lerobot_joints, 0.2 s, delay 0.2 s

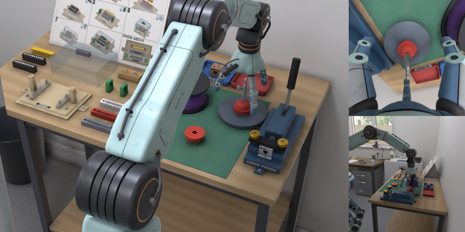R joints 23 52 61 4 60 -40, 584 -259 81, 1 0 -100, 97 26 1, 142, tips 0 -82 146, 71 41 146, -71 41 146. Torso joints 283. Base. Camera -693 -142 1024, 78 5 -63, 6 -100 0
{"j1.pos": 23.4, "j2.pos": 51.8, "j3.pos": 60.9, "j4.pos": 3.6, "j5.pos": 60.2, "j6.pos": -40.0, "grip.pos": 100, "thumb_x.pos": 0.0, "thumb_y.pos": -81.9, "thumb_z.pos": 146.3, "index_x.pos": 71.3, "index_y.pos": 41.0, "index_z.pos": 146.4, "middle_x.pos": -71.1, "middle_y.pos": 40.8, "middle_z.pos": 146.1, "t1.pos": 282.6, "forward.pos": 0.0, "left.pos": 0.0, "turn_left.pos": 0.0}

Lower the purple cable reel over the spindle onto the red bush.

{"j1.pos": 20.3, "j2.pos": 46.0, "j3.pos": 58.2, "j4.pos": 3.0, "j5.pos": 68.4, "j6.pos": -37.6, "grip.pos": 100, "thumb_x.pos": 0.0, "thumb_y.pos": -81.8, "thumb_z.pos": 146.3, "index_x.pos": 71.2, "index_y.pos": 40.9, "index_z.pos": 146.5, "middle_x.pos": -71.0, "middle_y.pos": 40.6, "middle_z.pos": 146.2, "t1.pos": 282.6, "forward.pos": -0.1, "left.pos": 0.0, "turn_left.pos": 0.0}
